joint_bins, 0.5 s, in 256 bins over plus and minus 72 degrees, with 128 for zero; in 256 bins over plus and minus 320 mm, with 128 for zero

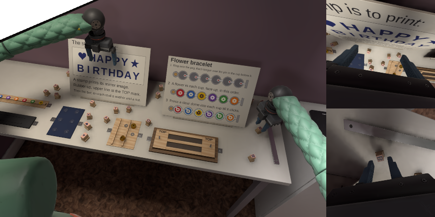R joints 92 71 -96 91 91 -85 78, 770 -612 855, 0 0 -100, -85 -53 0, 36. L joints 99 41 -88 95 -83 97 -126, 827 184 1026, 0 0 -100, 0 -100 0, 110. Torso joints 558. Camera 58 -281 1724, 62 13 -78, 24 -97 3

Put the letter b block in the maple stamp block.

127 127 125 127 128 131 125 83 128 128 128 128 128 128 128 255 128
